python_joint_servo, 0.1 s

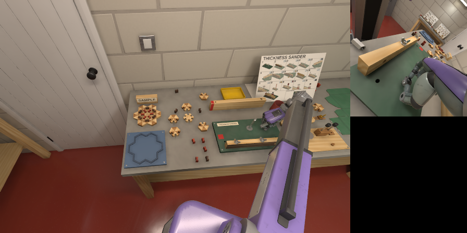R joints 17 81 282 24 -109 -138, 697 -134 35, 0 1 -100, -55 83 0, 3, tips 18 30 104, 19 64 104, 7 33 70, -8 29 66, -17 30 56. Torso joints 699. Base. Camera 27 195 831, 57 20 -80, 33 -94 0
arm.servo_j([0.296, 1.408, 0.282, 0.422, -1.908, -2.416])
arm.gripper.move(0.003)
arm.move_thumb(0.018, 0.030, 0.104)
arm.move_index(0.019, 0.064, 0.104)
arm.move_middle(0.007, 0.033, 0.070)
arm.move_ring(-0.008, 0.029, 0.066)
arm.move_little(-0.017, 0.030, 0.056)
torso.move(0.699)
base.move(0.000, 0.000, 0.000)

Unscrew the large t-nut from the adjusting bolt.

arm.servo_j([0.296, 1.407, 0.282, 0.421, -1.906, -2.417])
arm.gripper.move(0.015)
arm.move_thumb(0.017, 0.023, 0.104)
arm.move_index(0.017, 0.074, 0.105)
arm.move_middle(0.007, 0.034, 0.079)
arm.move_ring(-0.008, 0.029, 0.070)
arm.move_little(-0.017, 0.031, 0.062)
